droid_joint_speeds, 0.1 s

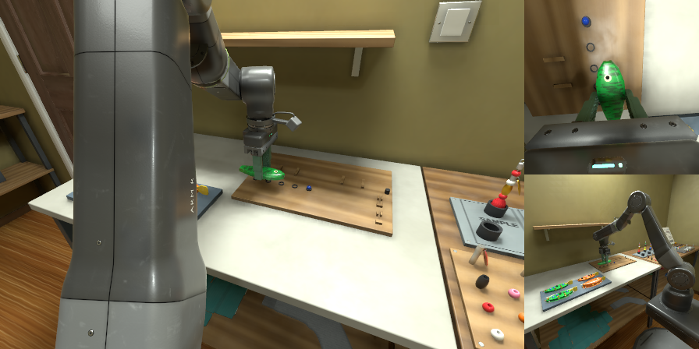R joints -18 41 71 0 68 109, 612 112 68, 0 0 -100, -100 1 0, 46. Torso joints 338. Base. Camera 67 -121 421, 78 34 -53, 38 -93 -3

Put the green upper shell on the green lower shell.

[-0.54, -0.06, 0.11, 0.00, -0.04, 0.53, 0.63, 0.000, 0.000, 0.000, 0.00]
